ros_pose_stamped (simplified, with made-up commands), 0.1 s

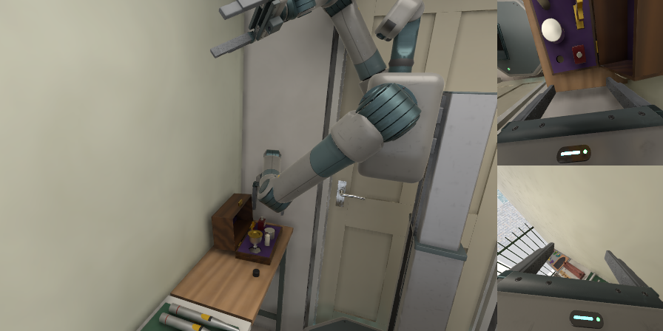R 450 352 776, 49 76 -42, 59 -65 -48, 128. L 507 -172 94, 2 0 -100, 99 11 3, 128. Camera 83 956 661, 41 -87 -28, -90 -43 3
right_pose: {position: {x: 0.4503, y: 0.3519, z: 0.7763}, orientation: {x: -0.823, y: -0.184, z: -0.384, w: 0.376}}
right_gripper: {position: 0.1280}
left_pose: {position: {x: 0.5074, y: -0.1722, z: 0.0940}, orientation: {x: 0.666, y: 0.746, z: 0.009, w: 0.009}}
left_gripper: {position: 0.1277}

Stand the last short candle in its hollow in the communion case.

right_pose: {position: {x: 0.4504, y: 0.3521, z: 0.7762}, orientation: {x: -0.823, y: -0.185, z: -0.384, w: 0.376}}
left_pose: {position: {x: 0.5538, y: -0.1672, z: 0.0942}, orientation: {x: 0.666, y: 0.745, z: 0.009, w: 0.009}}
